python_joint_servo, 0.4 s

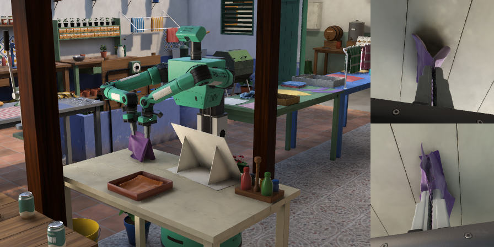R joints 71 35 -82 109 -103 85 164, 529 -93 155, 1 14 -99, -100 3 0, 3. L joints 103 18 -120 102 99 -59 -14, 537 25 159, -1 -6 -100, 100 -3 -1, 3. Torso joints 700. Base. Camera 2434 1944 887, -74 -63 -24, -65 76 -1
right.servo_j([1.243, 0.619, -1.426, 1.902, -1.805, 1.479, 2.859])
right.gripper.move(0.003)
left.servo_j([1.794, 0.319, -2.089, 1.775, 1.724, -1.035, -0.246])
left.gripper.move(0.003)
torso.move(0.700)
base.move(0.000, 0.000, 0.000)

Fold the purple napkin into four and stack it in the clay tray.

right.servo_j([1.322, 0.619, -1.390, 1.918, -1.714, 1.541, 2.873])
left.servo_j([1.865, 0.339, -2.043, 1.795, 1.800, -1.097, -0.270])
left.gripper.move(0.006)
torso.move(0.701)
